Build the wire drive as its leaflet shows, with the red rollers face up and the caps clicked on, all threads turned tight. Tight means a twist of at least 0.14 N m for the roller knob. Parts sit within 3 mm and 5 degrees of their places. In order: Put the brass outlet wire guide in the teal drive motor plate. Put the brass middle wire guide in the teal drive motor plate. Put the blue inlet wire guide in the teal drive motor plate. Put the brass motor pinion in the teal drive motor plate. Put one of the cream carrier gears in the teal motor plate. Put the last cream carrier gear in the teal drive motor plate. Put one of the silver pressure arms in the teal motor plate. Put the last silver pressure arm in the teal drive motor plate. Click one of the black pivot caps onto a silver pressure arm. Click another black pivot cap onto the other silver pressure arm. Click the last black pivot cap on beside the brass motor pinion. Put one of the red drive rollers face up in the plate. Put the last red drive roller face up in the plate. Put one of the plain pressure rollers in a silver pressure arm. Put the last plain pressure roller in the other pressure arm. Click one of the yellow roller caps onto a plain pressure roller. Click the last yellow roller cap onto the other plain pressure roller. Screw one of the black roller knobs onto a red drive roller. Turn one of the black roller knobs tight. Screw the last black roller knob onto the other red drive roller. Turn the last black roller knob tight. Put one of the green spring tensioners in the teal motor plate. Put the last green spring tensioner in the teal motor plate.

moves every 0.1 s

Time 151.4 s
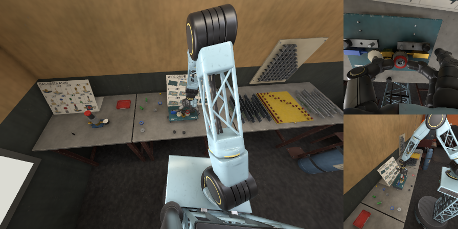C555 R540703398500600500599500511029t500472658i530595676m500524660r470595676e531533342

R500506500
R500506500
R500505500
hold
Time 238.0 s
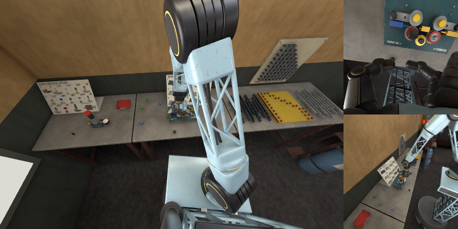C555 R517689378500600500595500530025t500474658i530624658m500523660r470621660e519520319

R494499480500448501500r500503497
R495502480499448500500i500502498r500503497
R494503480499448500500r500505496
R494507481500448500500i500503497r500503497
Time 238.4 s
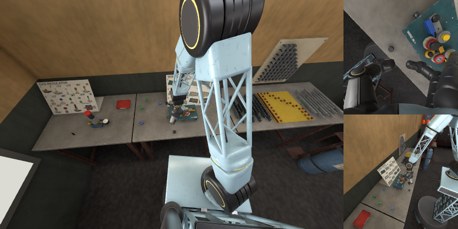C555 R514689369500600500548500588025t500474658i530623659m500523660r470620661e527517319

R495510483500448501500
R496514484499448500500r500504496
R496517487499449500500
R496520489500449501500r500505496
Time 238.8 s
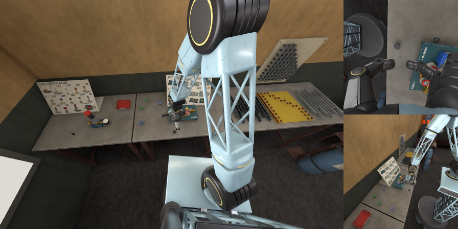C555 R512695363500600500473500596025t500474658i530622659m500523660r470621661e532518324

R498523490500450501500r500505496
R499524493500453500500
R498525495500457500500r500501499
R499524497500465501500r500501499
